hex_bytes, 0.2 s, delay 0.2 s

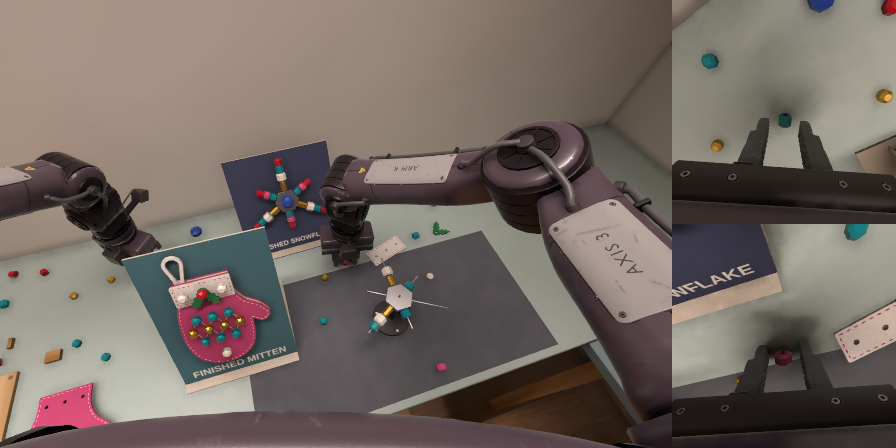R 23 693 386, 0 100 0, 99 0 12, 34. L -422 664 358, 0 100 0, 95 0 -32, 32. Base. Head 2 54. Camera 1506, 0 82 58, 100 0 0

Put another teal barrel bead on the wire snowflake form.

800800800800800800FFC800800800800800800B55800800800800800
